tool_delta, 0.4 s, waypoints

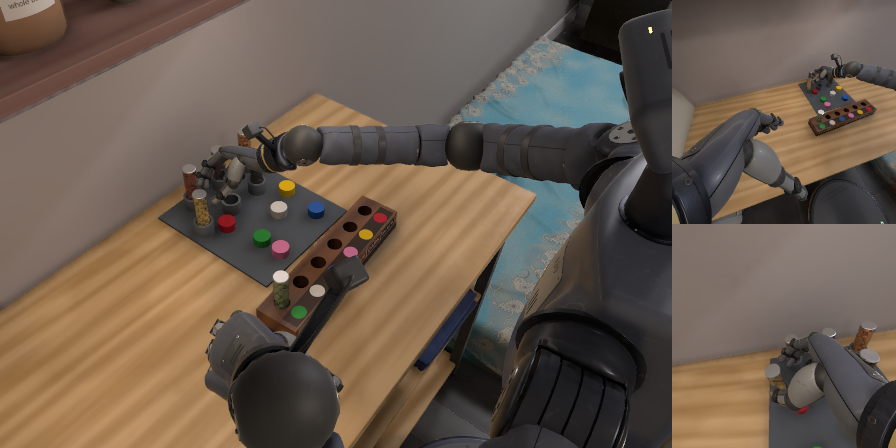R -207 793 862, -60 70 -38, -53 0 85, 39, tips 15 20 124, 24 74 125, 6 74 125, -10 40 66, -21 39 60. L -24 544 341, 36 86 37, 81 -8 -58, 96, tips 15 12 123, 21 -106 124, 4 -106 125, -13 -107 122, -28 -104 102. Base. Camera 907, 4 71 70, 100 -5 0

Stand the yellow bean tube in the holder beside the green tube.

R500503520499500500501t500500500i500499500r500500499l500500500 L500500500 B500500500
